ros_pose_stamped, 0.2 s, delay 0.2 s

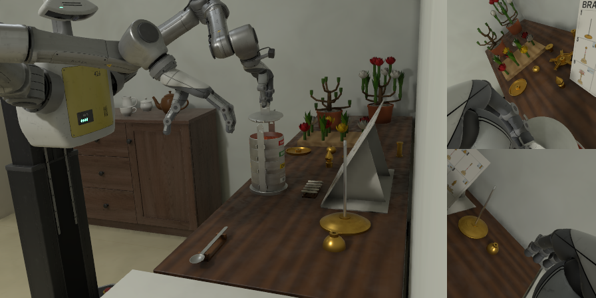R 635 -265 321, 0 0 -100, 97 25 0, 104, tips 7 -22 127, 25 124 128, 7 124 128, -11 124 124. L 640 234 302, 0 -2 -100, -9 -100 2, 0, tips 17 -42 135, 24 -57 133, 7 -55 131, -11 -86 131. Base. Camera 1074 -1164 531, -38 89 -25, 92 37 -7
right_pose: {position: {x: 0.6346, y: -0.2647, z: 0.3207}, orientation: {x: 0.614, y: 0.789, z: 0.001, w: 0.001}}
right_gripper: {position: 0.1037}
right_thumb: {thumb_x: 0.0074, thumb_y: -0.0218, thumb_z: 0.1266}
right_index: {index_x: 0.0253, index_y: 0.1241, index_z: 0.1281}
right_middle: {middle_x: 0.0066, middle_y: 0.1244, middle_z: 0.1281}
right_ring: {ring_x: -0.0113, ring_y: 0.1243, ring_z: 0.1242}
left_pose: {position: {x: 0.6399, y: 0.2343, z: 0.3023}, orientation: {x: 0.999, y: -0.045, z: 0.000, w: 0.011}}
left_gripper: {position: 0.0000}
left_thumb: {thumb_x: 0.0170, thumb_y: -0.0417, thumb_z: 0.1347}
left_index: {index_x: 0.0243, index_y: -0.0569, index_z: 0.1329}
left_middle: {middle_x: 0.0073, middle_y: -0.0553, middle_z: 0.1315}
left_ring: {ring_x: -0.0110, ring_y: -0.0862, ring_z: 0.1313}
base: {forward: 0.0000, left: 0.0000, turn_left: 0.000}

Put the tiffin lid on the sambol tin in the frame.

right_pose: {position: {x: 0.6340, y: -0.2639, z: 0.3214}, orientation: {x: 0.614, y: 0.789, z: 0.001, w: 0.001}}
right_thumb: {thumb_x: 0.0074, thumb_y: -0.0215, thumb_z: 0.1265}
right_index: {index_x: 0.0255, index_y: 0.1241, index_z: 0.1283}
right_middle: {middle_x: 0.0065, middle_y: 0.1244, middle_z: 0.1280}
left_pose: {position: {x: 0.6392, y: 0.2369, z: 0.2963}, orientation: {x: 0.997, y: -0.049, z: 0.005, w: 0.055}}
left_thumb: {thumb_x: 0.0186, thumb_y: -0.0516, thumb_z: 0.1317}
left_index: {index_x: 0.0236, index_y: -0.0512, index_z: 0.1306}
left_middle: {middle_x: 0.0062, middle_y: -0.0495, middle_z: 0.1283}
left_ring: {ring_x: -0.0110, ring_y: -0.0859, ring_z: 0.1312}
base: {forward: 0.0001, left: -0.0001, turn_left: -0.001}
